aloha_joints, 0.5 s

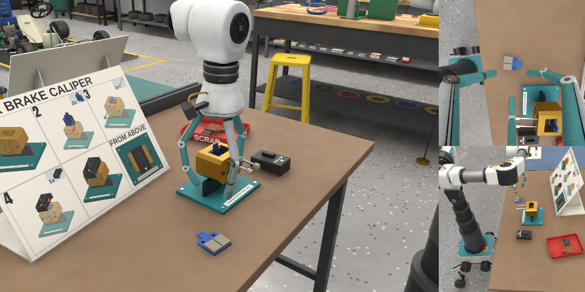R joints 97 15 -105 100 -87 76 -61, 411 75 135, -1 0 -100, 81 -58 -1, 70, tips 0 -42 199, 36 21 199, -36 21 199. Torso joints 392. Base. Camera 74 613 527, 48 -76 -44, -84 -54 2
[1.685, 0.261, -1.824, 1.738, -1.512, 1.331, -1.064, 0.40, 0.000, -0.042, 0.199, 0.036, 0.021, 0.199, -0.036, 0.021, 0.199, 0.392, 0.000, 0.000, 0.000]

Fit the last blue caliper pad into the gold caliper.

[1.575, 0.175, -1.885, 1.694, -1.623, 1.262, -1.391, 0.40, 0.000, -0.042, 0.199, 0.036, 0.021, 0.199, -0.035, 0.021, 0.199, 0.392, 0.000, 0.000, 0.000]
